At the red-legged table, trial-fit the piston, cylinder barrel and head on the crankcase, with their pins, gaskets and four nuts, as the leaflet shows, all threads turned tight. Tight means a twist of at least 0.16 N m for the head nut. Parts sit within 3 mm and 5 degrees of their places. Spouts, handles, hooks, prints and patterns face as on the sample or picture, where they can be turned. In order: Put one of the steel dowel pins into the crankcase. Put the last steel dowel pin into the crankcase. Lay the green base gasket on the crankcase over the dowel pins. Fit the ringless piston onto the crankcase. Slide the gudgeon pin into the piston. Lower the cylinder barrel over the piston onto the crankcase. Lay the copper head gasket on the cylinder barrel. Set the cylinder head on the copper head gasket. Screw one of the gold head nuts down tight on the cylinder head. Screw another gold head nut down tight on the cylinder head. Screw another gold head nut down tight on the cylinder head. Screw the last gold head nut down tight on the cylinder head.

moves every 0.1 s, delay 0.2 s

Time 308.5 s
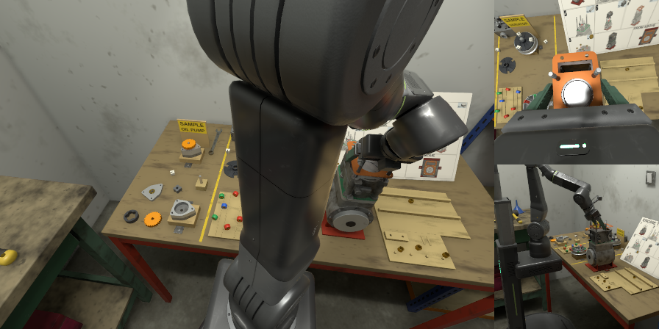C545 R579611357508584554599500486092e508509285 E509546

hold
hold
hold
R500500500500500500514
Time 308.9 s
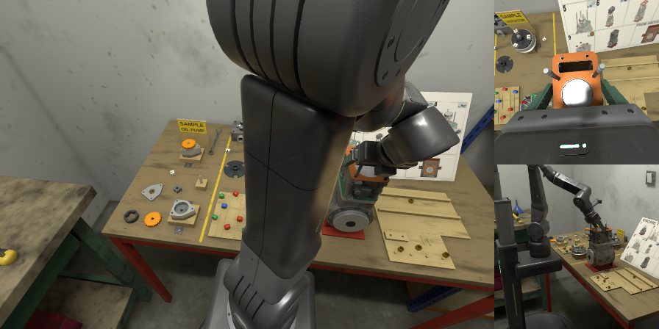C545 R579615357508584554599500486092e511509287 E509546

hold
hold
hold
hold
hold
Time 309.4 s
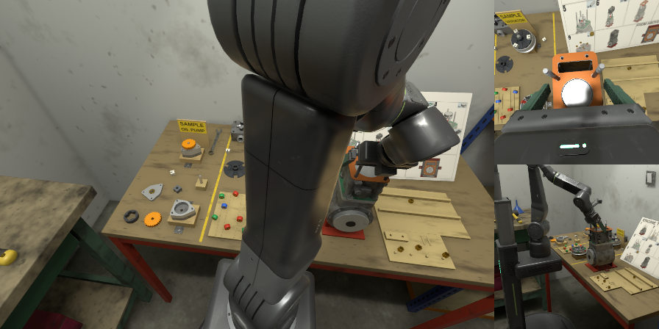C545 R579615357508584554599500486106e511509287 E509546

R499488500
R499475500
R497461502500499499500
R494453506499497500495
R486454516496491500500
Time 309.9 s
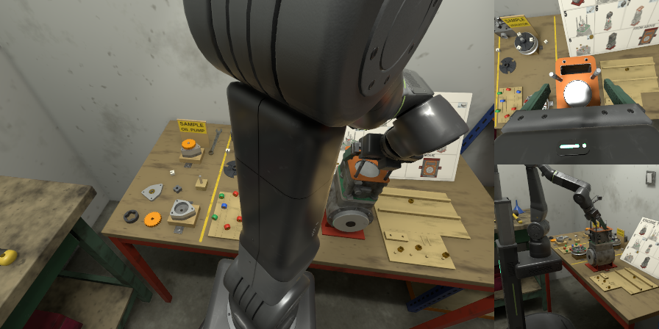C545 R579608357508584554599500486106e508509284 E509546

R478464527493486500500
R471482536491483500500
R468499540491481500500
R467513540492481499500
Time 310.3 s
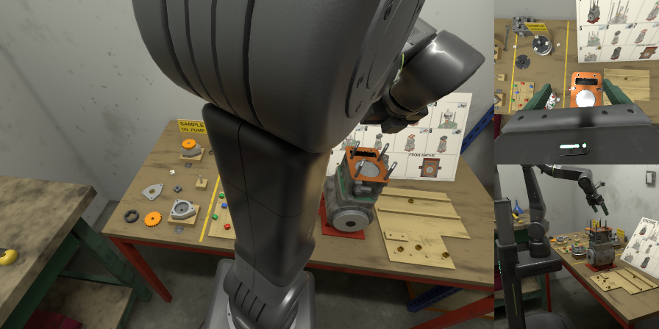C545 R572590366500588548600499502101e504509280 E509546

R468521539493482499500
R469524538493483498500
R470524538493483498500
R469523537493483497500
